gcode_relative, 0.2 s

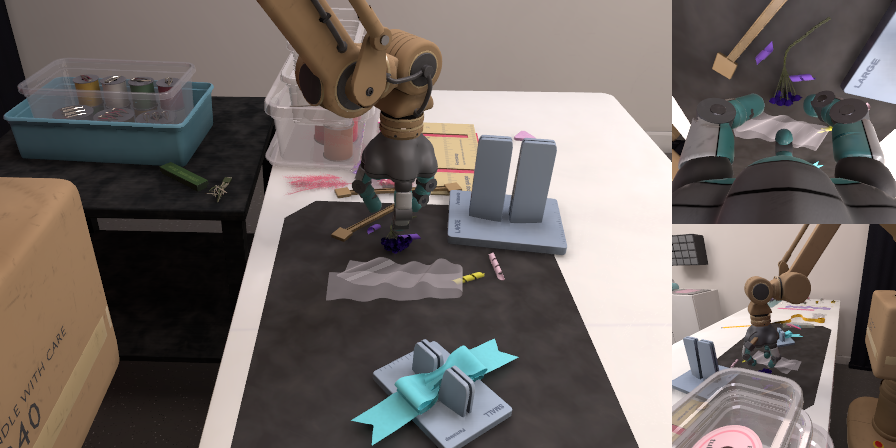R 536 365 75, 0 0 -100, 91 -42 0, 47, tips 0 -34 119, 29 17 119, -30 17 119. Camera 478 -433 558, -3 84 -54, 100 4 0

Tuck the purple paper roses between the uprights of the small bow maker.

G91 G1 X0.6 Y-1.1 Z-8.9 A0.0 B0.0 C0.0 S47.8
